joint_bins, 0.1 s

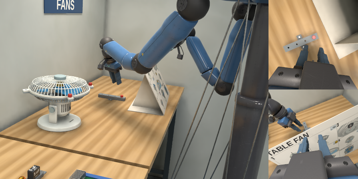R joints -14 0 144 0 -92 0, 497 -110 1130, 76 19 -62, 24 -97 0, 30. L joints -11 39 65 21 -101 -78, 633 28 968, -4 -35 -93, -100 7 2, 30. Torso joints 735. Base. Camera -512 1130 1376, 65 -71 -27, -72 -69 8

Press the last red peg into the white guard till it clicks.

128 128 128 128 128 128 82 124 130 117 130 136 119 82 128 128 128 128
